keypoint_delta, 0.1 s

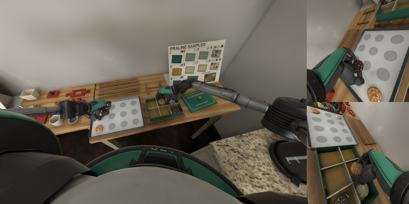R 56 552 379, -10 99 -10, -83 -2 56, 30, tips 15 15 125, 15 77 125, 6 44 70, -10 40 63, -22 39 57. L -286 550 292, 0 100 0, -40 0 -92, 25, tips 16 -19 107, 16 -75 107, 6 -44 66, -10 -41 60, -21 -40 54. Base. Head 8 56. Camera 611, 0 83 56, 100 0 0

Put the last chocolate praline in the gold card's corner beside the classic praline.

R504478501504501498496501503t500499500i500501500m500500501r500500500l501500501 L552482507505501514494501486t499497499i500504499m500500500r500500500l500500500 B500500500
